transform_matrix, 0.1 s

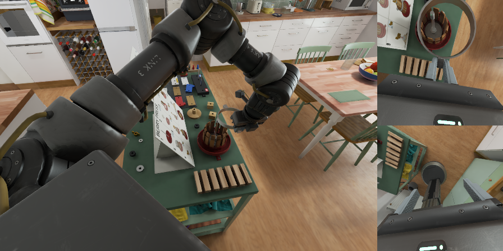R 322 -216 494, 0 0 -100, 0 -100 0, 110. L 591 166 246, 22 25 -94, 76 -65 0, 16. Base. Head 38 46. Camera 114 50 734, 54 43 -73, 62 -78 0
right matrix: 1.000 -0.002 -0.001 0.322 -0.002 -1.000 0.002 -0.216 -0.001 -0.002 -1.000 0.494; gripper: 0.110
left matrix: 0.609 0.763 0.216 0.591 0.720 -0.646 0.253 0.166 0.333 0.001 -0.943 0.246; gripper: 0.016
base: 0.000 0.000 0.000
head: 0.670 0.811

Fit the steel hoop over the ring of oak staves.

right matrix: 1.000 -0.002 0.000 0.321 -0.002 -1.000 0.002 -0.216 0.000 -0.002 -1.000 0.494
left matrix: 0.614 0.757 0.225 0.589 0.709 -0.654 0.263 0.205 0.346 -0.002 -0.938 0.252; gripper: 0.000
